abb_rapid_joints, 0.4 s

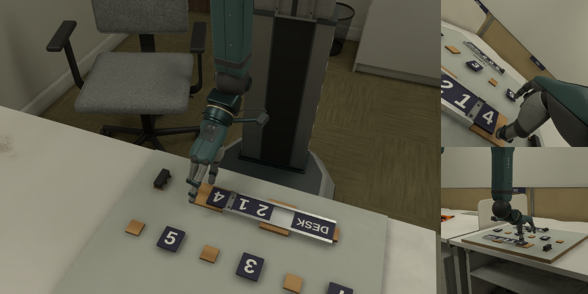R joints 8 85 100 -62 1, 585 -58 63, 35 -4 -94, 93 -14 35, 49, tips 15 3 125, 15 90 125, 7 44 74. Torso joints 847. Camera 1059 136 689, -68 -22 -70, -31 95 0
MoveAbsJ [8.0,84.6,100.2,-62.3,1.0], vmax, fine, tool0;
g_MoveTo 48.8;
Set_thumb [15.2,3.1,124.5];
Set_index [15.2,90.1,125.2];
Set_middle [6.6,43.6,74.1];
Set_torso [846.8];

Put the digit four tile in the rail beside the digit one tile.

MoveAbsJ [9.0,92.1,94.4,-77.7,0.3], vmax, fine, tool0;
g_MoveTo 48.6;
Set_thumb [15.3,3.2,124.5];
Set_index [15.2,90.4,125.2];
Set_middle [6.6,43.6,74.2];
